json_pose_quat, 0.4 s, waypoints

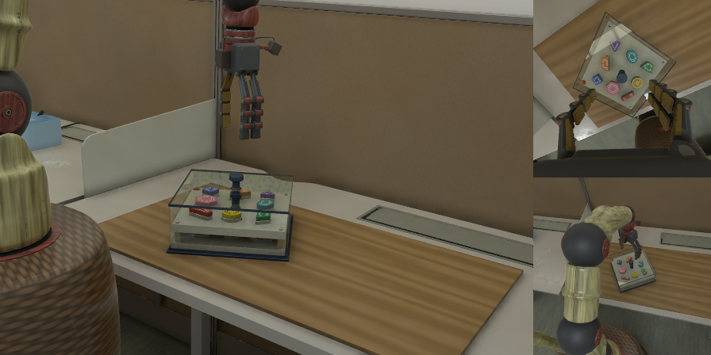R 572 188 254, 0 0 -100, -12 -99 0, 101. Base. Camera -144 -891 564, 57 76 -31, 81 -58 4
{"arm": {"position": [0.572, 0.188, 0.254], "rotation": [0.001, 0.998, -0.059, 0.001], "gripper": 0.101}, "base": [0.000, 0.000, 0.000]}

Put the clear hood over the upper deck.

{"arm": {"position": [0.571, 0.188, 0.272], "rotation": [0.001, 0.998, -0.059, -0.004], "gripper": 0.132}}
